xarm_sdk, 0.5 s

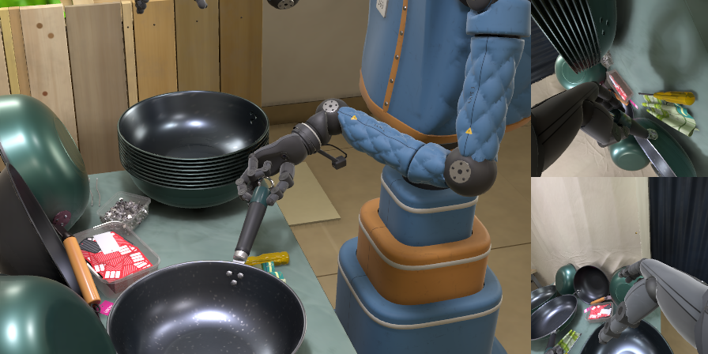R 550 -128 419, 6 76 -64, 99 4 15, 96, tips 17 -13 122, 29 106 123, 6 107 125, -18 107 121. L 452 197 135, 49 80 -34, -77 58 25, 24, tips 17 -28 123, 25 -68 124, 6 -68 124, -13 -42 57. Camera 828 1543 1008, -24 -83 -51, -96 27 1
right.set_servo_cartesian([550.1, -128.0, 419.1, 167.2, -48.9, 102.2])
right.set_gripper_position(850)
right.move_thumb(16.8, -12.7, 121.9)
right.move_index(29.1, 106.0, 123.5)
right.move_middle(5.6, 107.0, 124.6)
right.move_ring(-18.0, 106.8, 121.1)
left.set_servo_cartesian([451.6, 197.5, 134.7, 143.3, 64.8, -160.8])
left.set_gripper_position(214)
left.move_thumb(16.5, -27.7, 123.1)
left.move_index(25.5, -68.3, 124.4)
left.move_middle(5.6, -68.5, 123.8)
left.move_ring(-13.4, -41.5, 57.0)

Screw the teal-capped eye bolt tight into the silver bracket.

right.set_servo_cartesian([550.4, -128.2, 418.5, 167.2, -48.9, 102.2])
left.set_servo_cartesian([452.6, 197.3, 134.8, 111.1, 15.4, -205.3])
left.set_gripper_position(82)
left.move_thumb(21.1, -65.0, 106.2)
left.move_index(23.5, -48.6, 117.2)
left.move_middle(5.6, -49.6, 115.8)
left.move_ring(-13.3, -41.4, 57.1)
